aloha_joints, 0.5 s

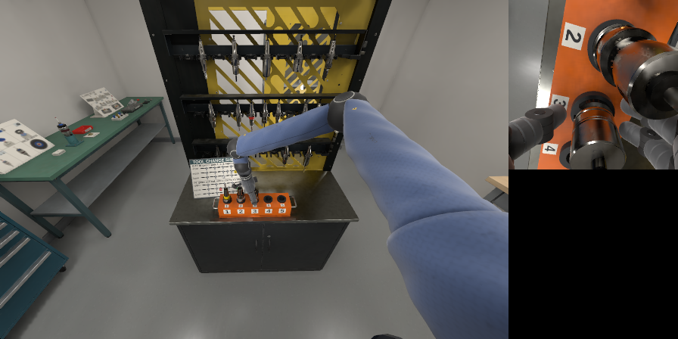R joints 96 17 -120 91 -71 -4 158, 812 -94 113, 10 -20 -97, 99 10 8, 58, tips 0 -41 176, 15 39 178, -15 41 178. Torso joints 869. Base. Camera 145 -15 847, 78 -10 -62, -13 -99 0
[1.675, 0.292, -2.091, 1.584, -1.247, -0.068, 2.762, 0.38, 0.000, -0.041, 0.176, 0.015, 0.039, 0.178, -0.015, 0.041, 0.178, 0.869, 0.000, 0.000, 0.000]

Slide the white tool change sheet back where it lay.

[1.731, 0.304, -2.071, 1.621, -1.283, -0.028, 2.775, 0.39, 0.000, -0.042, 0.176, 0.015, 0.040, 0.178, -0.015, 0.041, 0.178, 0.869, 0.000, 0.000, 0.000]
